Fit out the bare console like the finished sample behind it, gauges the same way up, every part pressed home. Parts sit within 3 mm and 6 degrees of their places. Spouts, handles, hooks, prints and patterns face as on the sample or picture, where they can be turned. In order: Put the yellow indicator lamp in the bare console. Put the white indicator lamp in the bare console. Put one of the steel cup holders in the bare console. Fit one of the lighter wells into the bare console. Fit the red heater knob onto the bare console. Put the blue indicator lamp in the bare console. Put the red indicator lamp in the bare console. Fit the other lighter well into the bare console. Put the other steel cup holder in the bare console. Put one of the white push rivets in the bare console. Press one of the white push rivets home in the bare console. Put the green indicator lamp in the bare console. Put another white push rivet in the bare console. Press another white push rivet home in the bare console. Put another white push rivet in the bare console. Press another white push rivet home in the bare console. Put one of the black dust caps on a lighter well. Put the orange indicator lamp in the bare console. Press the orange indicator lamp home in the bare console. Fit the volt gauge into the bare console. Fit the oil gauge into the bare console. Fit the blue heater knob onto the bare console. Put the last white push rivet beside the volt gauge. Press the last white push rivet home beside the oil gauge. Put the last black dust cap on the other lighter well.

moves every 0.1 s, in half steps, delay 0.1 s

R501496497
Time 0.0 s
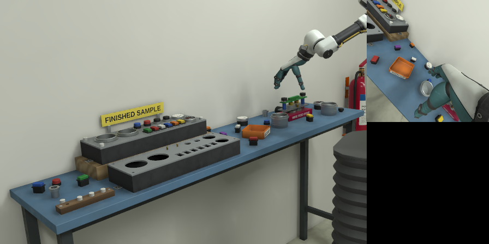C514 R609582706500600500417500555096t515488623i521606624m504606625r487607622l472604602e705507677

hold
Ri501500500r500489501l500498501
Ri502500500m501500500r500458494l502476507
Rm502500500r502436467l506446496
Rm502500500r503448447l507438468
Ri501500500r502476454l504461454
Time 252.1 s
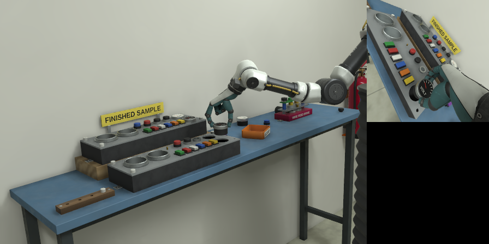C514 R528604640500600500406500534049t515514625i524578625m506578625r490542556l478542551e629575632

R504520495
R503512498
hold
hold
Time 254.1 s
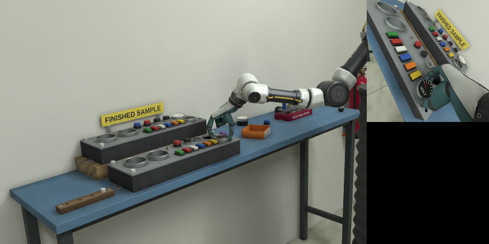C514 R529614640500600500406500533052t515512625i523579626m507579626r490543556l478542551e631577633

Rt500496500i500505500m500505500
Rt500495500i500506500m500507500r500498503l500499501
Rt500497500m500505500r500497504l501498506
Rt500499500i500502500m500502500r500498507l500499504
R501494497t500501500l500499503
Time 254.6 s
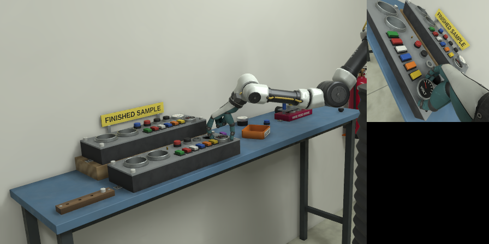C514 R529615640500600500406500533063t515508625i523585626m507586626r490541559l478540554e631577633

R501486497m499499500r500500504l500500502
R502478499
R500474500r500500502
R497476502r500500502l501500502
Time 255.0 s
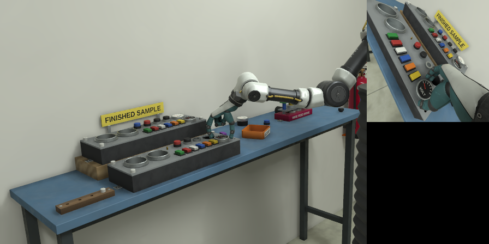C514 R529612640500600500406500533062t515509625i523585626m506585626r490540564l478540557e630577632

R493484504
R493492504
R497496502
hold
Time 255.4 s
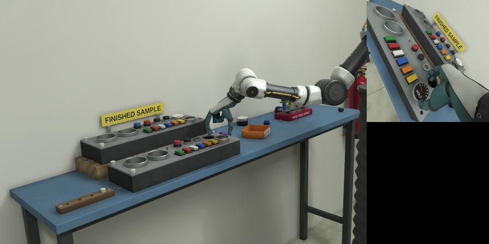C514 R527610641500600500406500533061t515509625i523585626m506585626r490540566l479540559e629575633

hold
Rt500505500i500495500m500494500
Rt500511500i500488500m500488500
Rt500511500m500488500
R502496499t500510500i500488500m500487500
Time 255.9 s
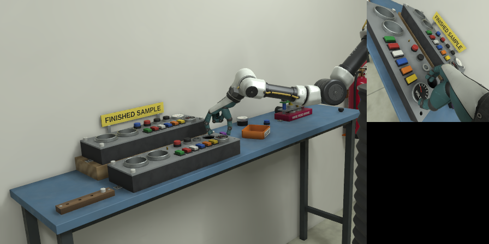C514 R527610641500600500406500533047t515515625i523578626m506577626r490540566l479540559e629575633

Rt500510500i500487500m500487500
Rt500510500i500487500m500488500
Rt500511500i500494500m500494500
Rt500505499i500496499m500497499
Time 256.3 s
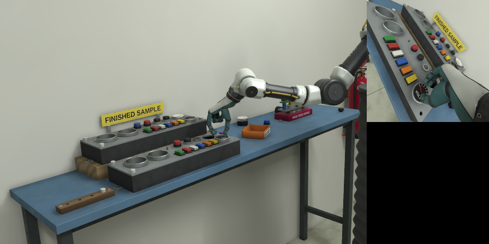C514 R527610641500600500406500533021t515527625i524563626m506562626r490540566l479540559e629575633

Rt500505500i500498500
Rt500504498i500496499m500497498
Rt500502500i500499500m500499500
Rm500500501
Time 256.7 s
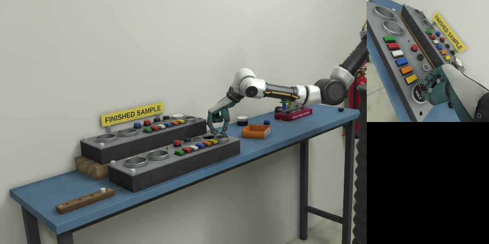C514 R527610641500600500406500533010t515534624i523559625m506559624r490540566l479540559e629575633

R503498498
R503504498
R503512498
R503518498
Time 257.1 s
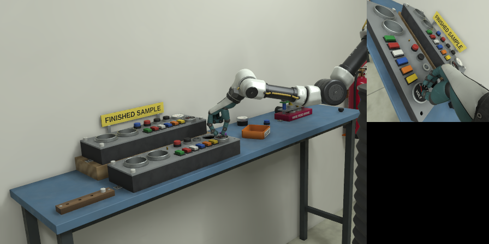C514 R527611641500600500406500533012t515533624i524560625m506560626r490540566l479540559e629576633

R504520500
R507526500
R509534499
hold
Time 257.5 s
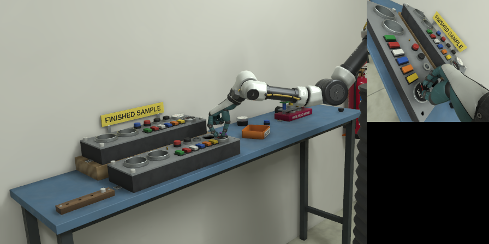C514 R527612641498600500406498533012t515534624i524560625m506561626r490540566l479540559e629576634

R506534498m501500499
hold
R506534498
hold
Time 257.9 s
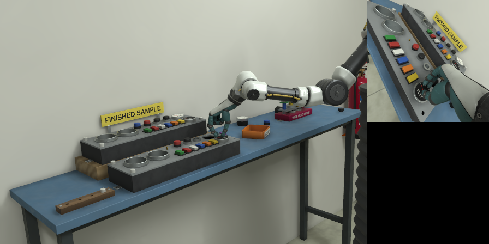C514 R527612641498600500406498533011t515534624i524560625m507561625r490540566l479540559e629576634

Rt500502500i500499500m499499500
R506536498t500506498i500496499m499497499r500500498l500500499
R506538498t501511497i499494498m499495498r500500497l500500497
Rt501510497l501500497
Rr500500497
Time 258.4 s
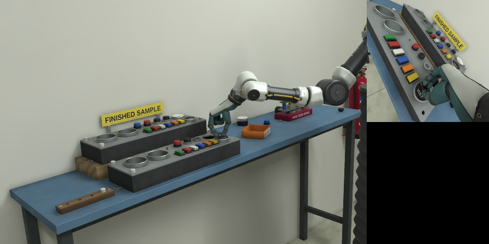C514 R528612641499600499406499533004t515537623i523555624m506556623r490540564l479540557e630576634

Rt501508498i500499500r500500497l501501498
Rl500500498
Rr500500497l500500498
Rt501506499m500500501l500500498
R499526503t501505499i500502500m500501501r500501497l500501498
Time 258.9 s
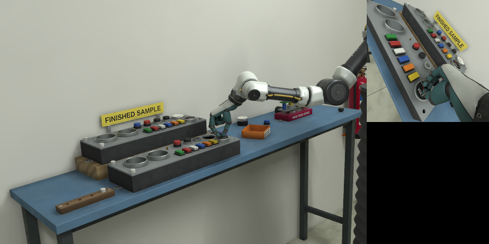C514 R528612640499600499406499533003t515537622i523554624m506556623r490540560l479540554e629576634

R495512503t501504500i500502501l500501498
R493490504t501502500i500503501m500502501
R497464507t500496502i501505502m500504502r500499507l500498506
R509448525t500482502i501516501m500516502r500499507l500499505
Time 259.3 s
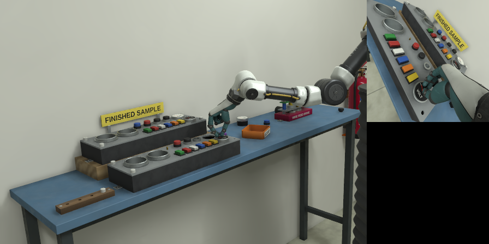C514 R527609642500600500406501533004t515538623i523558625m506558624r490540559l478540553e629576634

R524458556501498502500t500471502i501526501m500526501l500499504
R535474584500496500500t500473500i500526500m500526500r500501503l500500502
R537488598500496500500l501499502
R536500600500496500500r500500501l501500502
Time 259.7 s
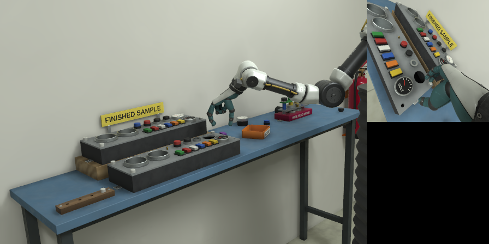C514 R533604659500600500405500531062t515509625i524585626m506586625r490540566l478539558e632580646

R536504600
R536504600500498500500l500500501
R535504599500496500500
R536504600
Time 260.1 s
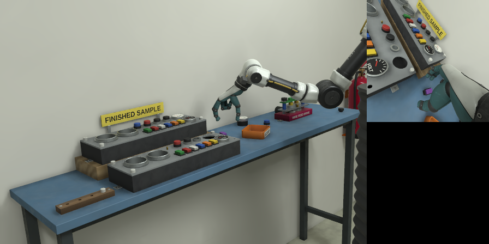C514 R540606681500600500404500529066t515506624i524587626m506587625r490540566l479539559e639583666

R538506599500496500500
R537506602
R536504600500498500500
R536504600500496500500
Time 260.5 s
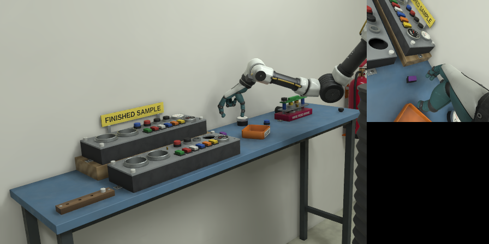C514 R548608704500600500404500527066t515506624i524587626m506587625r490540566l479539560e648580688

R535504599
R536506600501498502500
R535506599501496502500
R535508599
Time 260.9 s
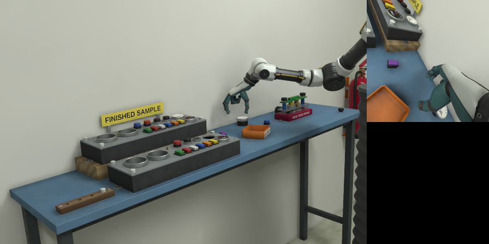C514 R555610727500600500403500524066t515506624i524587626m506587625r490540566l479539560e658570706

R535510599502498499500
R533516588502498499500
R527522571500498500500
R520524549500498500500
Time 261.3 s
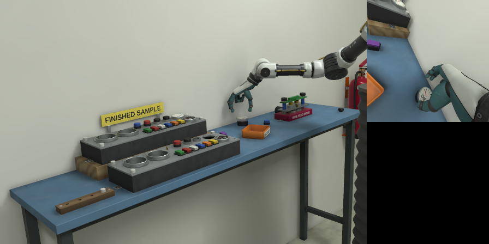C514 R562614747500600500402500522066t515506624i524587626m506588625r490540566l479539560e662562715

R512520526
R504512507
hold
R501498497
